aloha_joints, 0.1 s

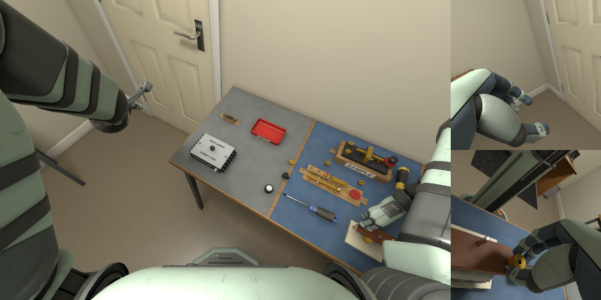R joints 102 34 -47 86 -67 -43 -137, 259 -448 92, 1 3 -100, -45 89 2, 12, tips 12 26 104, 20 51 105, 5 50 105, -8 36 47. L joints 151 -7 -1 127 20 27 70, 540 261 330, 53 -19 -83, -56 -81 -18, 18, tips 13 -18 105, 13 -61 106, 6 -37 62, -9 -34 55. Torso joints 830. Base. Head 0 58. Camera 123 -2 746, 53 0 -85, 0 -100 0
[2.635, -0.114, -0.011, 2.223, 0.354, 0.465, 1.216, 0.22, 0.013, -0.018, 0.105, 0.013, -0.061, 0.106, 0.006, -0.037, 0.062, -0.009, -0.034, 0.055, 1.784, 0.599, -0.813, 1.508, -1.172, -0.752, -2.383, 0.15, 0.012, 0.026, 0.104, 0.020, 0.051, 0.105, 0.005, 0.050, 0.105, -0.008, 0.036, 0.047, 0.830, 0.000, 0.000, 0.000, 0.001, 1.013]

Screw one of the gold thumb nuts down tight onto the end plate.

[2.634, -0.113, -0.012, 2.222, 0.354, 0.465, 1.215, 0.22, 0.013, -0.018, 0.105, 0.012, -0.061, 0.105, 0.006, -0.037, 0.062, -0.009, -0.034, 0.055, 1.776, 0.598, -0.803, 1.493, -1.170, -0.764, -2.374, 0.00, 0.014, 0.038, 0.100, 0.018, 0.045, 0.103, 0.005, 0.044, 0.103, -0.008, 0.035, 0.048, 0.830, 0.000, 0.000, 0.000, -0.002, 1.011]
